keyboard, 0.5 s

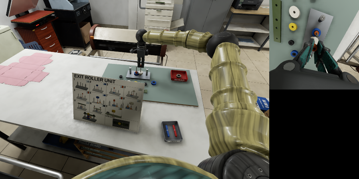R 50 599 860, 0 100 0, 14 0 99, 13. Base. Head -24 46. Camera 724, 0 72 70, 100 0 0

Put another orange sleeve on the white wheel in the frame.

> f5 x13
